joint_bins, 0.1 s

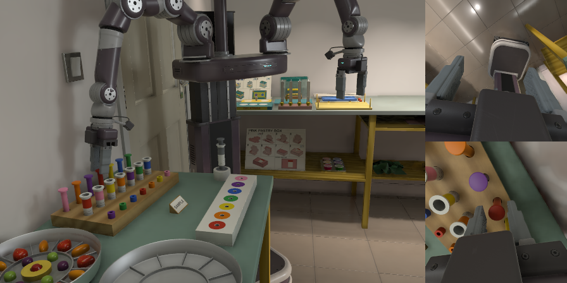R joints 72 57 25 81 2 5 -3, 203 -620 98, 7 -19 -98, -94 -33 0, 35. L joints 2 30 21 103 0 26 -3, 436 204 251, 0 0 -100, 0 -100 0, 94. Torso joints 867. Base. Camera 1252 -848 450, -83 49 -27, 52 85 -5

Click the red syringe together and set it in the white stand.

128 128 128 128 128 128 128 45 128 128 128 128 128 128 128 255 128 128 128 128
